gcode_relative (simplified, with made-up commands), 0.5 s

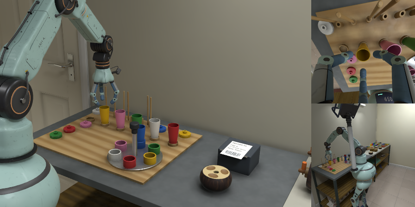R 542 111 127, 0 1 -100, -62 -79 -1, 55, tips 0 -36 146, 31 18 146, -31 18 146. Base. Camera -617 -914 683, 79 51 -35, 55 -84 1

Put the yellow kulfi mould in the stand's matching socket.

G91 G1 X1.2 Y0.2 Z-17.4 A0.0 B0.0 C0.5 S55.8
